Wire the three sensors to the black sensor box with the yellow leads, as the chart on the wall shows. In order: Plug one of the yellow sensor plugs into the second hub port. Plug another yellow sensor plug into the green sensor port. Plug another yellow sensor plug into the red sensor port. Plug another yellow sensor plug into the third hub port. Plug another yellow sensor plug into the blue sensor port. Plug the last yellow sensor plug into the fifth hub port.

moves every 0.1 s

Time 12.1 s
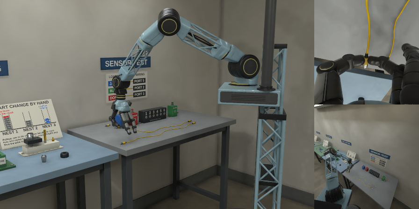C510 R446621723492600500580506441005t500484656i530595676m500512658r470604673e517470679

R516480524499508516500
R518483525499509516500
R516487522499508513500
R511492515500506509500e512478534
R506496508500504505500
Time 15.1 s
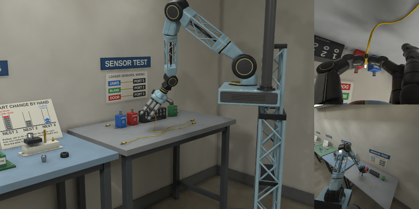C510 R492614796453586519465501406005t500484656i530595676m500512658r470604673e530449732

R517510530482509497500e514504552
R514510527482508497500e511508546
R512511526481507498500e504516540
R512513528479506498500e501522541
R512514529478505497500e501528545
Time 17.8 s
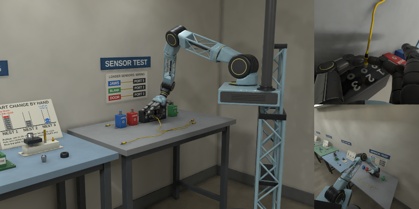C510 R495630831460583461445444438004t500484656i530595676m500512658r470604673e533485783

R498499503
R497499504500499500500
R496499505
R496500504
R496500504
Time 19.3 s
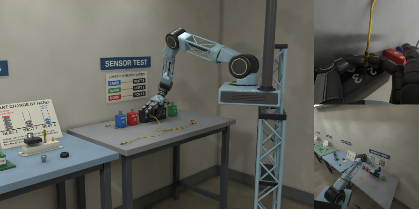C510 R491630835459583461444444439005t500484657i530595676m500512659r470604673e533488784

hold
hold
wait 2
R499499500
R500499499
hold
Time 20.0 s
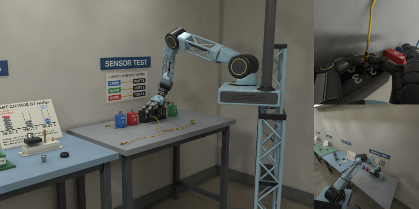C510 R491630835460583461445444439005t500484657i530595676m500512659r470604673e533488784

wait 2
Rt500509495m500485491r500502499
Rt500500499m500499500r500501500
Rt500499500m500501500
hold
Rt500499500
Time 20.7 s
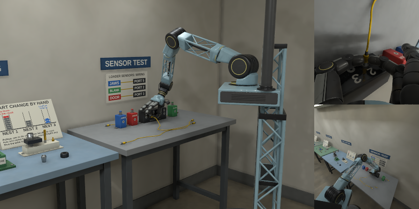C510 R491630835460583461445444438007t500482657i530595676m500513660r470604673e533488784

Ri500502499m500501500r500502499
Rt500495500i500505497m500506500r500504497
Rt500490501i500517491m500511500r500509494
Rt500489502i500519489r500510493
Ri500516490r500511492
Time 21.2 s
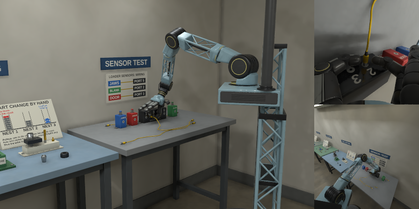C510 R491630835460583461445444438027t500473658i530614666m500523659r470613667e533488784

Rt500495501m500501501r500506495
Rt500498500i500505496r500505496
R503496500501500500500i500507494r500505496
R507491501502501499500i500506494r500506495
R512486501506503499500t500503500
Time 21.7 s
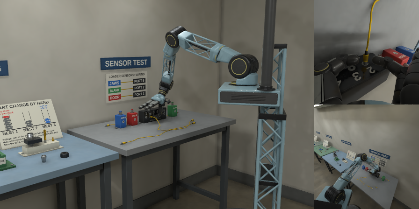C510 R493628836460584463444446438030t500470658i530621660m500523660r470619662e533486783

R515486500510505498500t500504500i500504496r500505496
R516485500515508498500i500503497r500505496
R520485500520511497500i500503497r500505496
R524486500522513497500r500503497
R527489500522514498500t500501500i500503497e509459471
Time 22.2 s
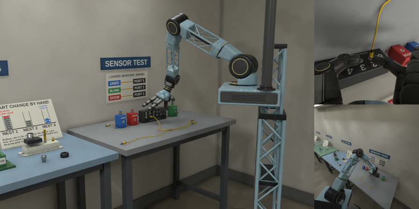C510 R503621837459591496432467435026t500473658i530618662m500523660r470624658e534467770

R526493501520514498500i500503497e512467481
R524496501516513499500i500503497
R522498500513512500500i500503497
R523501499511512500500i500505496e479505472
R529502501511515501500e465518461
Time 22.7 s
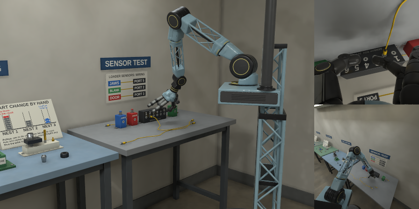C510 R514619838462589525419481444026t500474658i530616664m500523660r470625657e535458761

R534502503510517503500e463525462
R541502506507520505500i500505495
R546502508503522506500i500504496
R549502509498523505500i500504496
R548502508493522504500i500503497
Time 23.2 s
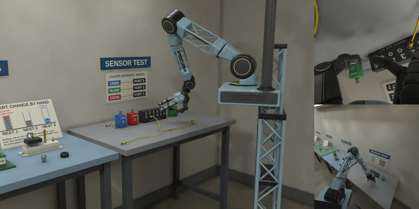C510 R538620841469584545405477478026t500474658i530621661m500523660r470625657e527464754

R546501508489520502500e525486529
R544501508485518500500e526486528
R535501507484515498500i500503497e526486525
R528502506485512496500i500503497e532484527
R524502505487509496500i500503497
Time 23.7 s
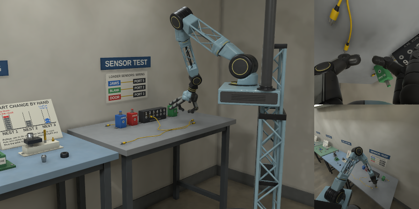C510 R555621844480593532403476509026t500474658i530618663m500523660r470625657e540458768

R521503505488508495500i500503497e533487527
R518505505488507495500i500503497e518499520
R516508505488506495500i500504496e499511511
R516510504488506495500e484522505
R514515503488507494500i500506495e476532504
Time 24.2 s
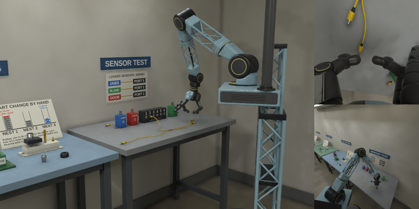C510 R566625846492599513404489526026t500474658i530615665m500523660r470625657e545459777

R511521503487507493500e473540506
R507523502489506493500e478538507
R504519501493504495500i500505496e484529505
R502511500497502498500i500505496
Ri500505496
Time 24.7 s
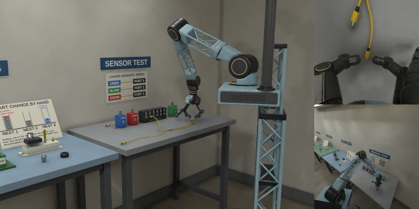C510 R569633846500600500406500534026t500474658i530621660m500523660r470625657e536475780

Ri500504496
hold
hold
R499502499
R499504498
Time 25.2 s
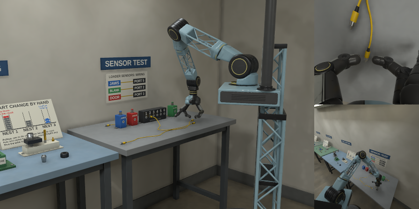C510 R569634846500600500406500534026t500474658i530624657m500523660r470625657e536475780

R498505498500499500500
R498505498
R499505498
R500506499
R500506500
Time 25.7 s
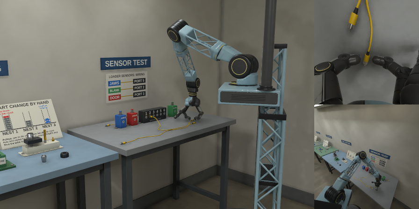C510 R568637845500600500406500533026t500474658i530624657m500523660r470625657e536476780

R500506500
R500506500
R500506500
R500506500
R499506500
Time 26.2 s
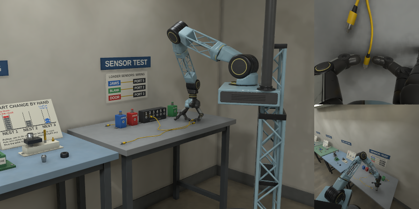C510 R568640845500600500406500533025t500474658i530624657m500523660r470625657e535479782

R500500500
Rm500501500
hold
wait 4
Rt500504500m500496500
Rt500505500m500495500
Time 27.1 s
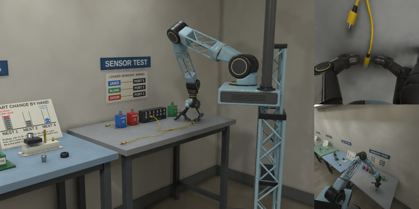C510 R568640845500600500406500533025t500475658i530624657m500523660r470625657e535479782

Rm500495500
Rt500504500m500495500
Rm500495500
Rt500503500m500495500
Rt500503500m500495500
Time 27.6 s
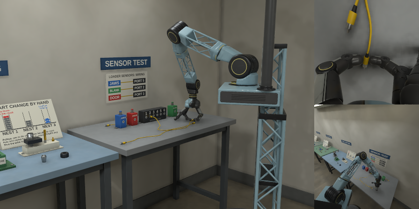C510 R568640845500600500406500533011t500480658i530624657m500515660r470625657e535479782

Rt500504500m500499500
Rt500503498i500499501m500494497r500498501
Rt500509493i500494505m500483489r500493506
Rt500515489i500493506m500473481r500493506
Rt500516489i500492506m500474481r500492506
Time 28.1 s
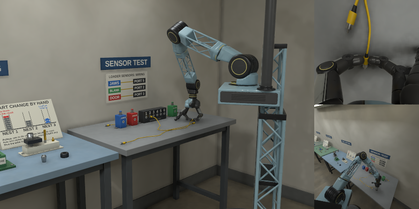C510 R568640845500600500406500533006t500483657i530620661m500512658r470620661e535479782

R500498499t500517490i500492506m500473483r500492506
R500497499t500517490i500492506r500492506
R500495499i500492505r500492505
R500492500i500492505m500474482r500492505
R500487500i500492505r500492505
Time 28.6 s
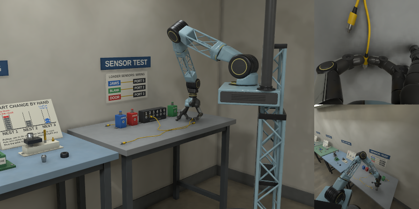C510 R568638845500600500406500533005t500483657i530609668m500511659r470609668e536477781

R500483500i500492505r500492505
R501479500i500492505r500492505
R501477500i500491504r500491504
R500481500
Ri500496502r500495502
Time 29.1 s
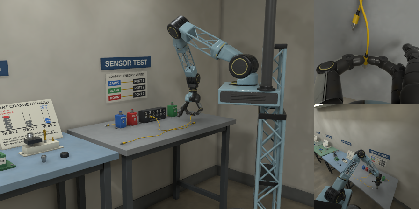C510 R568628845500600500406500533005t500483657i530596675m500511659r470596675e536471776

hold
hold
hold
R500498500
R500492500500499500500
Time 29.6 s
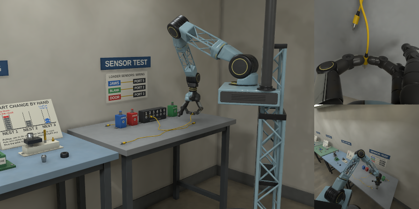C510 R568627845500600500406500533005t500483657i530595676m500511659r470594676e536470776

R499485502500497501500
R497481505501493504500
R495482510502488507500
R492490516502483509500e528483518
R488497521502479510500e529491525
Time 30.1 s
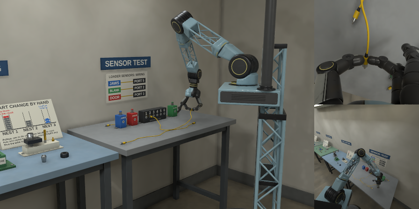C510 R566620849492600501402492517005t500483657i530595676m500511659r470594676e543463778

R487502523502477509500e527499527
R488503522501477509500
R489503520500477509500
R489504520499477509500
R489505520498476510500
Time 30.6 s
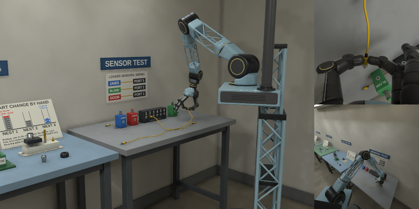C510 R559621860478597495405477477005t500483657i530595676m500511659r470594676e554465791

R489505520498477511500
R490506519497478511500
R489507519495479512500
R488509519492480513500
R488510519491482514500
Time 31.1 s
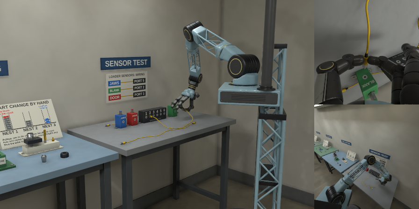C510 R553625869465590476427457446005t500483657i530595676m500511659r470594676e564478806

R489510516491485513500
R490509514492488511500
R491508511493492508500
R492508510495496506500
R494505505498498503500
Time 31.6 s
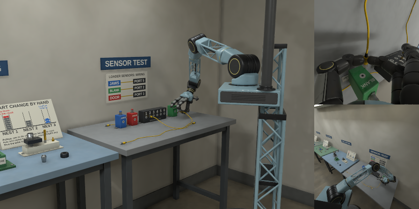C510 R548629876457579457447439441005t500483657i530595676m500511659r470594676e572497818

hold
R500499499
hold
R500500501
R498500502
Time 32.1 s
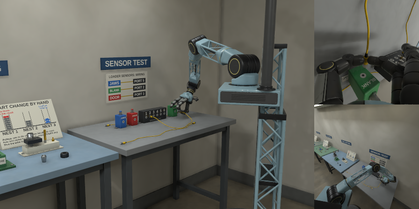C510 R547630876457579456448439441005t500483657i530595676m500511659r470594676e573498819

R497500503500501501500
R496500504
R497500504
R496500504
R496500505500501500500
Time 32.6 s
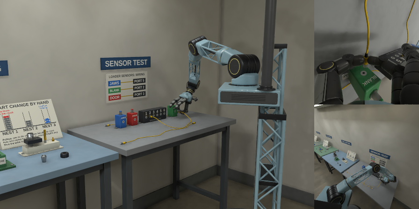C510 R546630878456578457448438441005t500483657i530595676m500511659r470594676e573500819

R496500505
R496500505
R496500504
R496500504
R496500504
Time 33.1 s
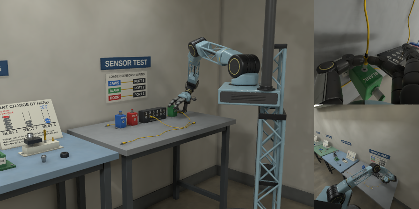C510 R544630880455578457448438442005t500483657i530595676m500511659r470594676e573502820

R496500504e504502502
R496499504e503501501
R496499504
R495499505
R494499506
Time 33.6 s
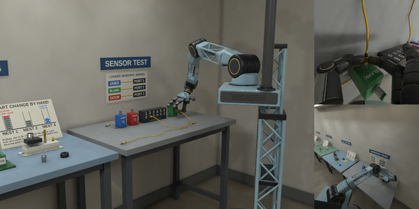C510 R542630882456578457447438442004t500483657i530595676m500511659r470594676e574504821

R494499506
R492499507
R492499507
R493499507m500473480
R491499509
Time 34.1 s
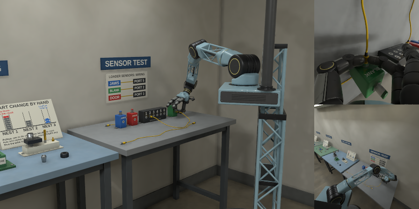C510 R541630883456578457447438442004t500484657i530595676m500512660r470594676e574506821

hold
hold
R499500500
hold
hold
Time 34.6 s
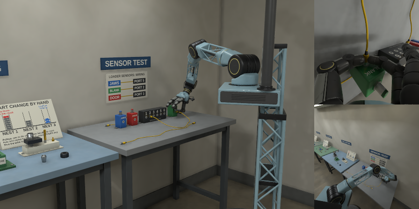C510 R540630884455578457447438442005t500484657i530595676m500512660r470594676e573505821

hold
hold
hold
R500500500500500500500
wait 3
Rt500511494m500482489
Rt500502499m500496498
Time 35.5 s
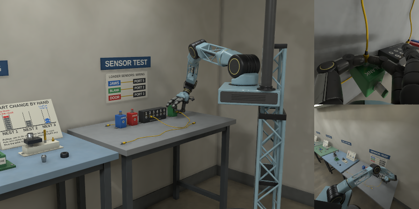C510 R540630884455578457447438442005t500484657i530595676m500512660r470594676e573506821

Rt500499500m500500501
Rm500501500
Rt500499500
Rt500498500m500501499
Rt500495500m500504500
Rt500492500i500513493m500509500r500514493
